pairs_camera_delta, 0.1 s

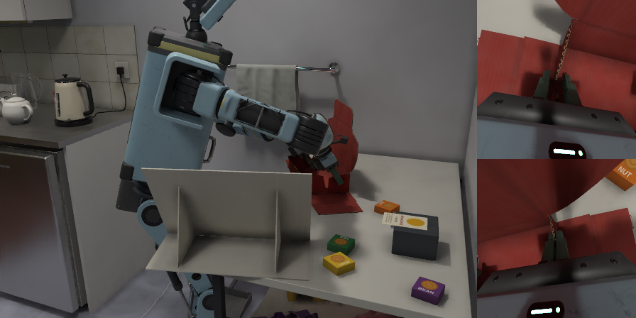R 355 76 1582, 52 80 30, 7 31 -95, 2. L 296 25 1802, 56 77 32, 9 33 -94, 25. Base. Camera 641, -3 -95 -32

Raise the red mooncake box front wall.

R: position x=+1 y=+3 z=+1 rotation rx=-0.8 ry=+0.0 rz=+0.4 grip=-2 | L: position x=+15 y=+10 z=+6 rotation rx=+0.5 ry=+0.6 rz=-1.9 grip=-7 | base forward=+0 left=+0 turn_left=+0.0
